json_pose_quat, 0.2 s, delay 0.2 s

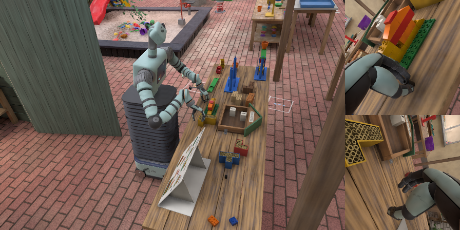R 446 -238 867, 7 -40 -91, 98 18 0, 42, tips 13 12 104, 20 67 105, 5 67 105. L 403 166 761, 1 0 -100, -93 38 -1, 11, tips 13 -27 105, 20 -51 105, 5 -51 105. Base. Camera 779 -1589 1946, -29 75 -59, 95 31 -7
{"right": {"position": [0.446, -0.238, 0.867], "rotation": [0.160, 0.628, 0.750, -0.136], "gripper": 0.042, "thumb": [0.013, 0.012, 0.104], "index": [0.020, 0.067, 0.105], "middle": [0.005, 0.067, 0.105]}, "left": {"position": [0.403, 0.166, 0.761], "rotation": [0.003, -0.557, 0.831, -0.001], "gripper": 0.011, "thumb": [0.013, -0.027, 0.105], "index": [0.020, -0.051, 0.105], "middle": [0.005, -0.051, 0.105]}, "base": [0.000, 0.000, 0.000]}

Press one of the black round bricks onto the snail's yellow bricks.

{"right": {"thumb": [0.012, 0.012, 0.104], "middle": [0.005, 0.067, 0.106]}, "left": {"position": [0.404, 0.166, 0.791], "rotation": [0.003, -0.564, 0.826, -0.001], "gripper": 0.000, "thumb": [0.013, -0.035, 0.102], "index": [0.019, -0.047, 0.104], "middle": [0.005, -0.047, 0.104]}}
